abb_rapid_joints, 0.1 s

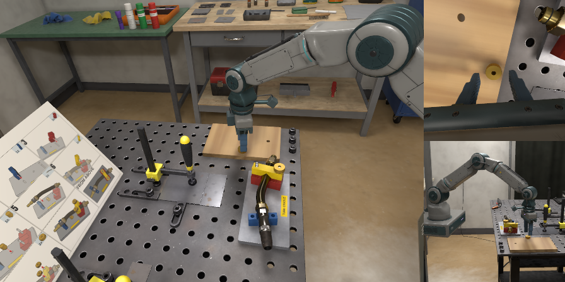R joints 11 49 -6 74 6 57 -48, 666 -156 58, 1 0 -100, -50 87 0, 47. Torso joints 514. Base. Camera 391 491 626, 40 -67 -62, -89 -46 -8
MoveAbsJ [10.8,48.6,-6.4,74.2,6.0,57.2,-48.2], vmax, fine, tool0;
g_MoveTo 47.1;
Set_torso [513.8];
Set_base [0.0,0.0,0.0];

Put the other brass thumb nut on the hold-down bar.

MoveAbsJ [11.0,50.0,-6.2,74.6,6.1,55.4,-48.3], vmax, fine, tool0;
